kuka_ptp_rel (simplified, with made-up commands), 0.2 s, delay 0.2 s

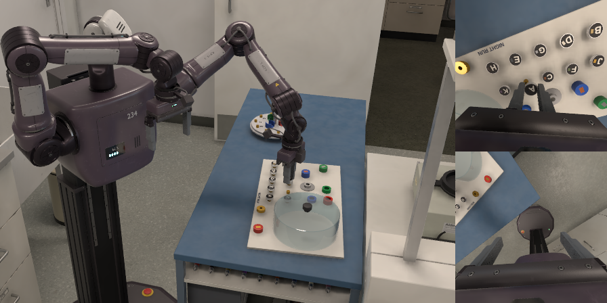R joints 166 10 -110 107 -52 69 -161, 306 36 1216, 0 0 -100, 0 -100 0, 110. L joints -17 121 -2 108 -59 21 130, 403 455 941, 0 0 -100, -20 98 0, 23. Torso joints 706. Base. Camera 1333 -785 1952, -60 61 -51, 71 71 1

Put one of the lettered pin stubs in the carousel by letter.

R: PTP_REL {A1 0.13, A2 0.07, A3 -0.18, A4 -0.08, A5 -0.02, A6 0.17, A7 -0.23}
L: PTP_REL {A1 8.70, A2 1.64, A3 -10.96, A4 -1.08, A5 0.77, A6 2.31, A7 -7.95}
L: GRIP(0.0)
SET_torso({t1 -1.1})
